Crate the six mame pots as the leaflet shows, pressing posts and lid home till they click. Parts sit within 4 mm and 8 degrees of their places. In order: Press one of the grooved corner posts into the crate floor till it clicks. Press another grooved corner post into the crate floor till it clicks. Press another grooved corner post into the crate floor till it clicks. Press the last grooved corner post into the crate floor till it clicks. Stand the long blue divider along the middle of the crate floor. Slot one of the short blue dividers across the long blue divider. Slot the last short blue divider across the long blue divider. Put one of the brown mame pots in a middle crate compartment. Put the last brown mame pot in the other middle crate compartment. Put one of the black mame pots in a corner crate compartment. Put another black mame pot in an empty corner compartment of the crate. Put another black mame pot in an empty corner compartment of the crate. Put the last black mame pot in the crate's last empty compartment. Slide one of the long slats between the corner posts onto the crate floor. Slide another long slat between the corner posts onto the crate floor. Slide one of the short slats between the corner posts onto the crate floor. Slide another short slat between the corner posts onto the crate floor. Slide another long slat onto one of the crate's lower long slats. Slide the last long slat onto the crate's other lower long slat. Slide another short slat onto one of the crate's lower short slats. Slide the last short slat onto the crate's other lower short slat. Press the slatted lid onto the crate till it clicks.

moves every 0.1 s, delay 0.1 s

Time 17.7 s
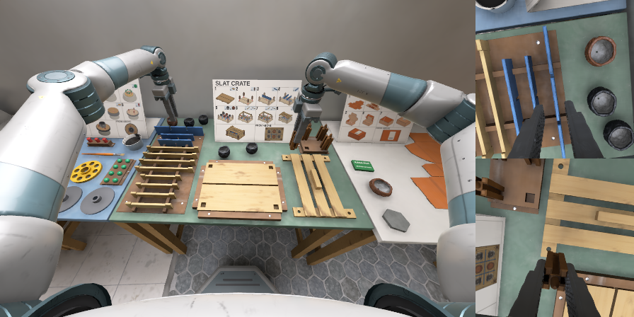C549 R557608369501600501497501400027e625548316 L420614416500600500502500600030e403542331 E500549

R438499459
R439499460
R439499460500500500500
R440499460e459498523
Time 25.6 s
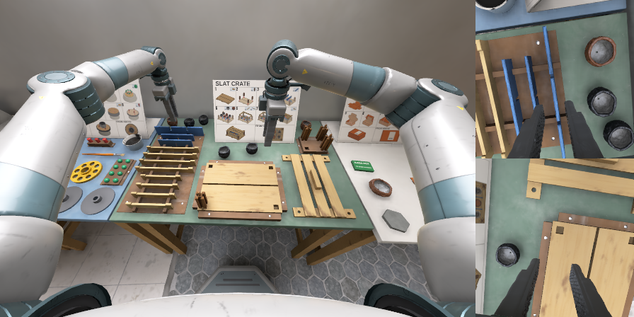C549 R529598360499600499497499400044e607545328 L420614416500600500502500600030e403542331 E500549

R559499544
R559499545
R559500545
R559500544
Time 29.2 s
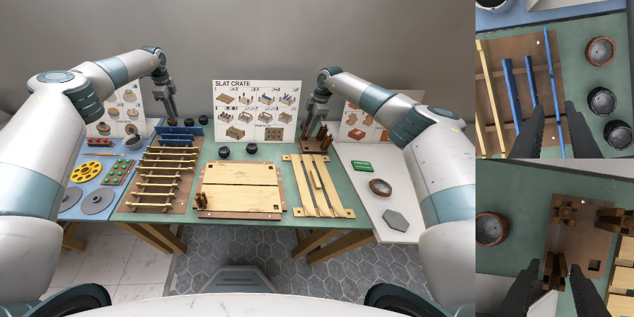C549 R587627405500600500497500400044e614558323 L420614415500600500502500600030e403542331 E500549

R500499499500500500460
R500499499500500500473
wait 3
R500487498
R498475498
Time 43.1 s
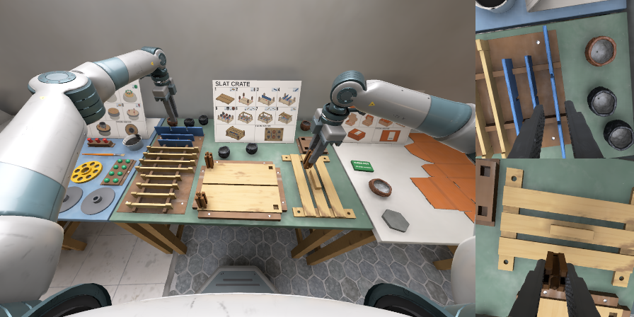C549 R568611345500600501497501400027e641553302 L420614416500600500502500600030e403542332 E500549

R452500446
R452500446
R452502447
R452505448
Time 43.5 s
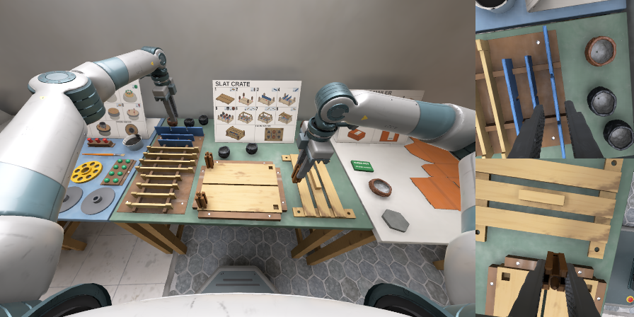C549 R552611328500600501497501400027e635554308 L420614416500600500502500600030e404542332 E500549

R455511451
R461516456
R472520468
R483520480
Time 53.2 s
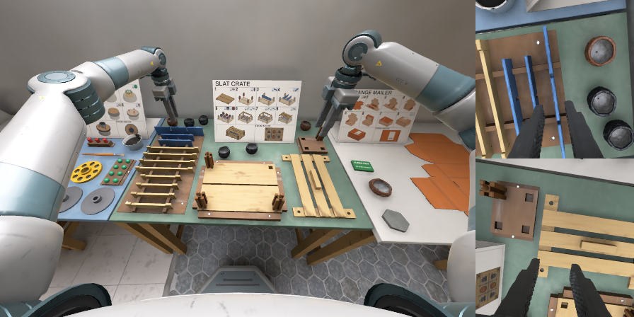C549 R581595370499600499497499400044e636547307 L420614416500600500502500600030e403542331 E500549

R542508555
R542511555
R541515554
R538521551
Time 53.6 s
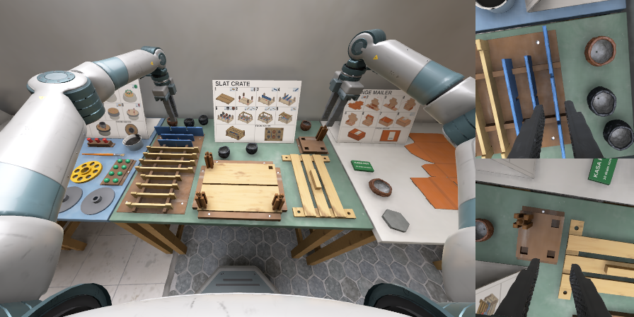C549 R595598389498600499497499400044e631547312 L420614416500600500502500600030e403542331 E500549

R534528544
R526532534
R517530521
R508523511
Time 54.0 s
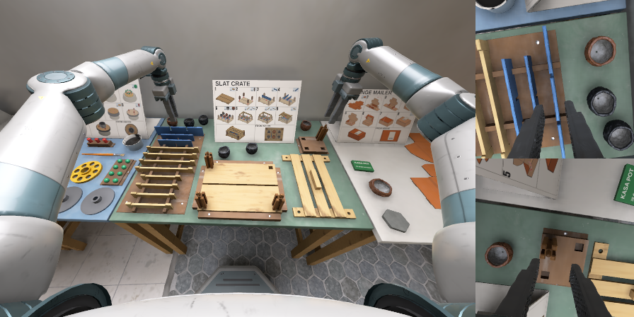C549 R606606402498600499497499400044e622549318 L420614415500600500502500600030e403542331 E500549

R503514504
hold
hold
hold
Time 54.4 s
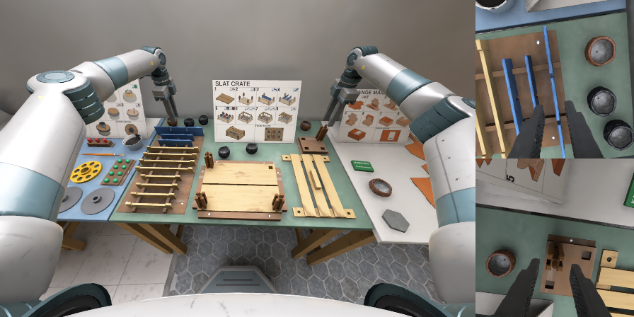C549 R607611404500600500497500400044e620551320 L420614415500600500502500600030e403542331 E500549

hold
R499499499
hold
hold
R498498498
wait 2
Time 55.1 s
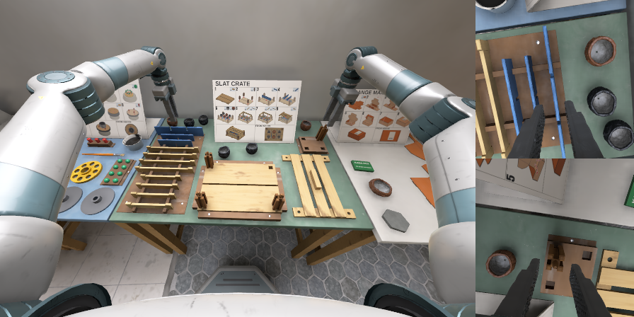C549 R607611405500600500497500400044e620551320 L420614415500600500502500600030e403542331 E500549

hold
R499508499
R499518498
R499531498
R499537498
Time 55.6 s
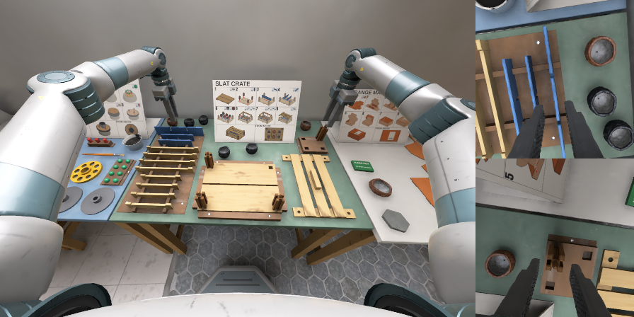C549 R607614405500600500497500400044e620552320 L420614415500600500502500600030e403542331 E500549

R500534498
R499527498
R499516498
hold
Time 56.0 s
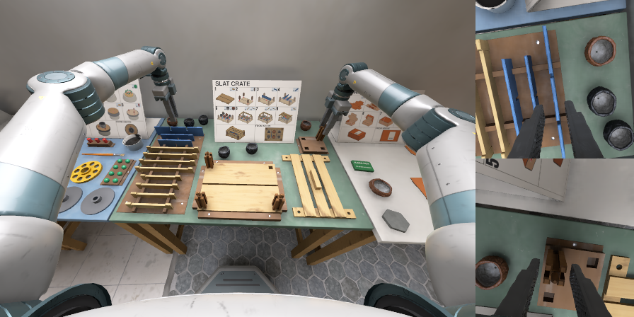C549 R607625404500600500497500400044e620558319 L420614415500600500502500600030e403542331 E500549

hold
hold
R500499499501500500460
R500499499501500500460
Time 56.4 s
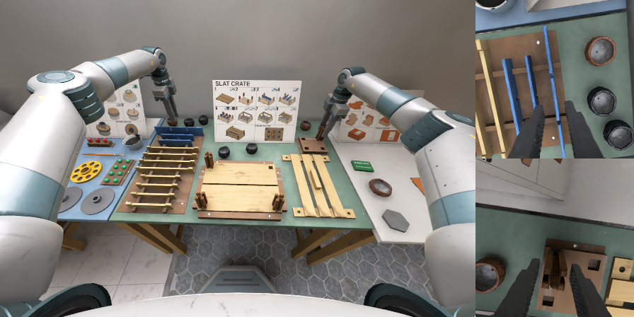C549 R607627404500600500497500400044e620559319 L420614415500600500502500600030e403542331 E500549

R499498499500500500471
R499498499
hold
hold
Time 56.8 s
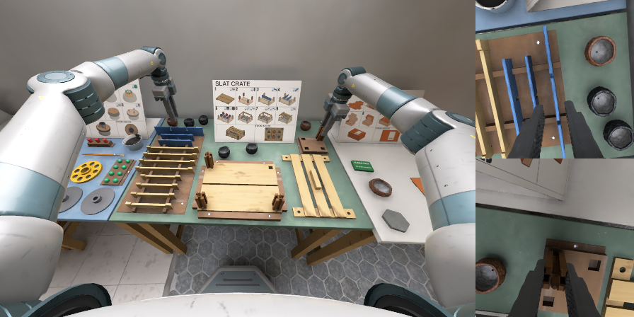C549 R607627404500600500497500400027e620559319 L420614415500600500502500600030e403542331 E500549

hold
R500486498
R498473497
R493456494
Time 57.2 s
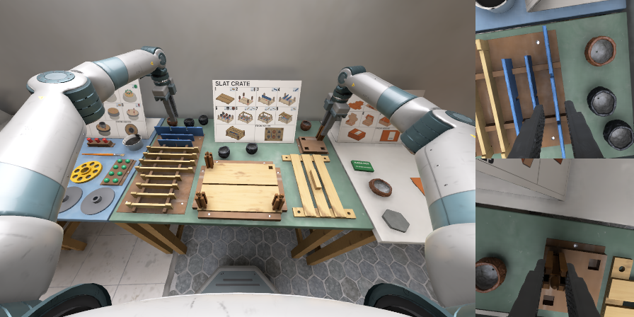C549 R607626404500600500497500400027e620559319 L420614415500600500502500600030e403542331 E500549

R484446488
R471448479
R458458470
R447473462e510491492
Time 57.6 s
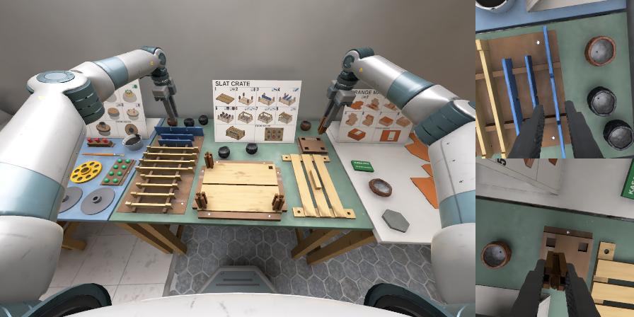C549 R601610401500600501497501400027e623552318 L420614415500600500502500600030e403542331 E500549

R441485458
R438493456
R438498455
R437500455
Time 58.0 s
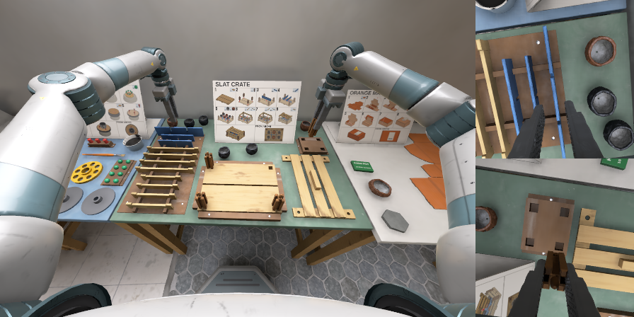C549 R583605388501600501497501400027e627551315 L420615416500600500502500600030e403543331 E500549

R437501455
R437503455
R437505455
R437509455
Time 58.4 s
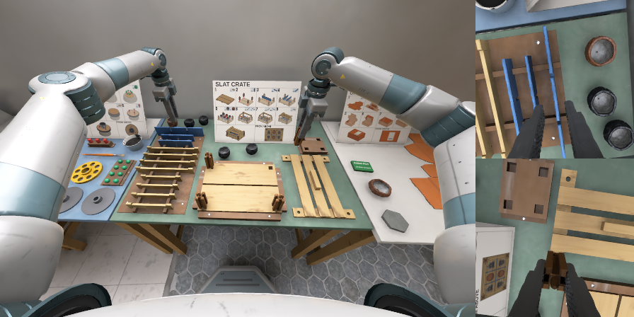C549 R563606374501600501497501400027e625552316 L420615416500600500502500600030e403543331 E500549

R439513456
R444522460
R452529465
R466531476
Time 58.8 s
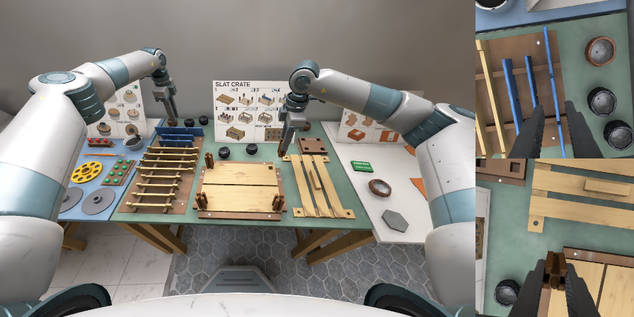C549 R544611361501600501497501400027e619556321 L420615416500600500502500600030e404543331 E500549

R481528485
R491519493
hold
R499503498
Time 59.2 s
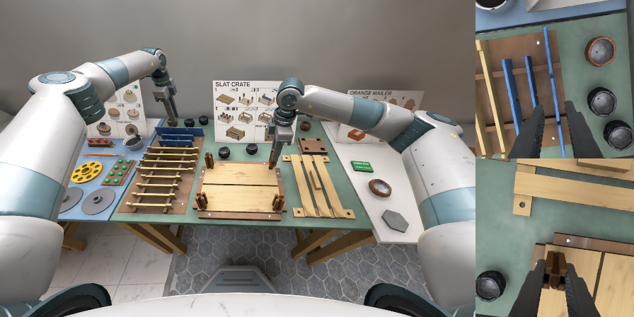C549 R537620356500600500497500400027e615561323 L420615416500600500502500600030e404543331 E500549

hold
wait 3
R501499499
R502499499
hold
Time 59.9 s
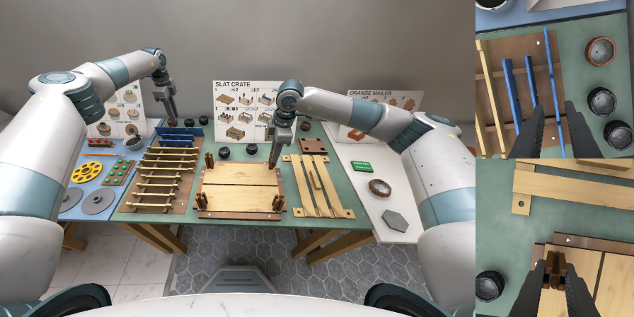C549 R537620356500600500497500400027e615562323 L420615416500600500502500600030e404543331 E500549

hold
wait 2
R499500500
R498502500
R498504501
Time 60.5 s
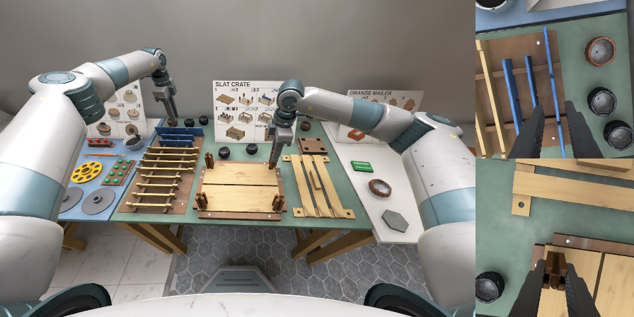C549 R537620356500600500497500400027e615562322 L420615416500600500502500600030e404543331 E500549

R498506500
R499506500
R500507499
R500507499
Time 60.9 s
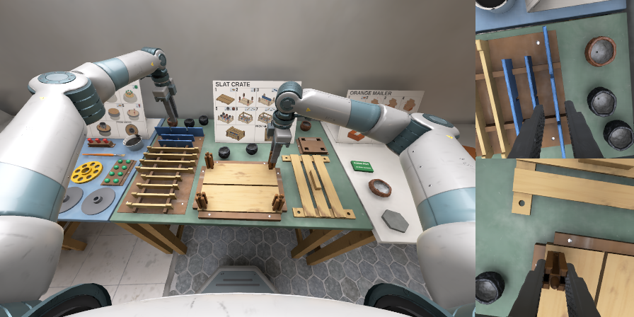C549 R537622356500600500497500400027e614563323 L420615416500600500502500600030e404543331 E500549

R500507498
R500508499
R500499499
hold
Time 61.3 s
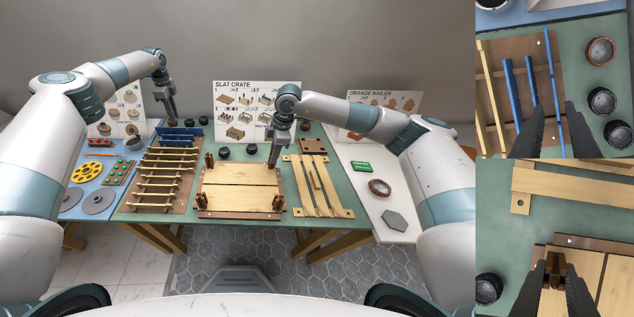C549 R537623356500600500497500400027e614564323 L420615416500600500502500600030e404543332 E500549

hold
hold
R500498499
hold
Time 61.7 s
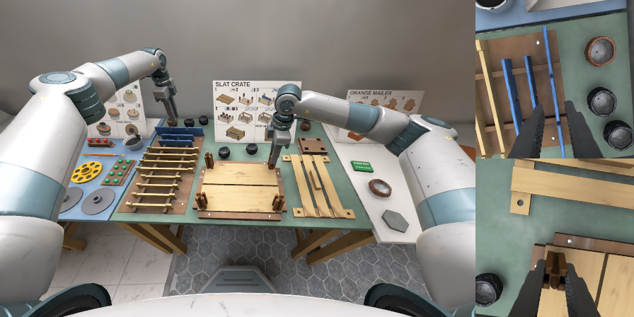C549 R537623356500600500497500400027e614564322 L420615416500600500502500600030e404543331 E500549

hold
R500498500
R500497500
hold
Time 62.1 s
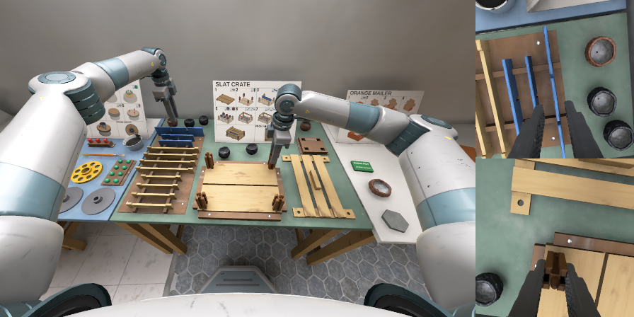C549 R537623356500600500497500400027e614564323 L420615416500600500502500600030e404543331 E500549

hold
hold
R500492498
R500487498
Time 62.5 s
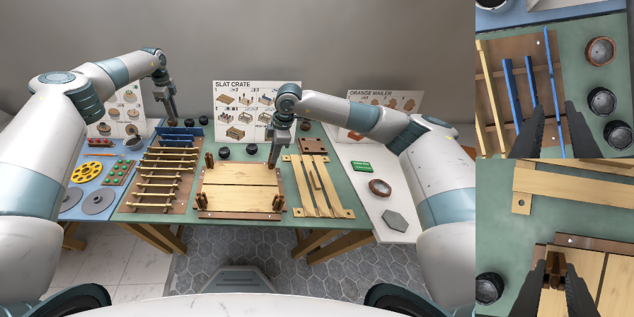C549 R537623356500600500497500400027e614564323 L420615416500600500502500600030e404543331 E500549

R500487499
hold
hold
R500498499
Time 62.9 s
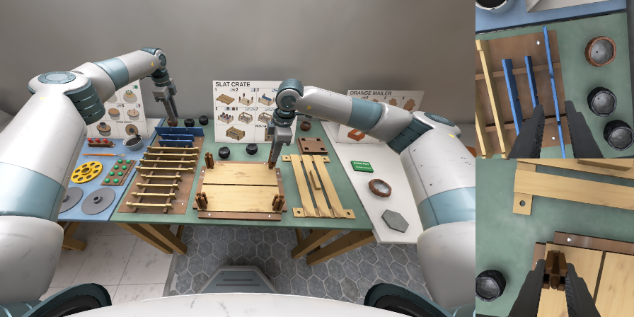C549 R537620356500600500497500400027e614562323 L420615416500600500502500600030e404543331 E500549

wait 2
R500500499
R500502498
R501504498
R501506498
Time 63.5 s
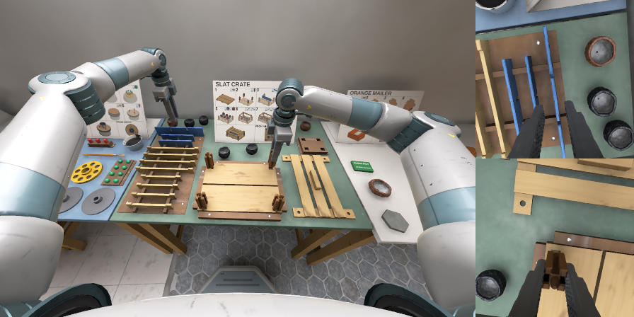C549 R537620356500600500497500400027e614562323 L420615416500600500502500600030e404543331 E500549

R501507498
R500507499
R500507499
R500507499
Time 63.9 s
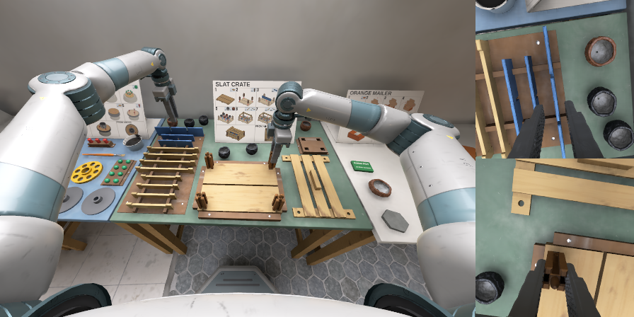C549 R537622356500600500497500400027e614563322 L420615416500600500502500600030e403543331 E500549

R500507498
R500507498
R500506499
R500506499
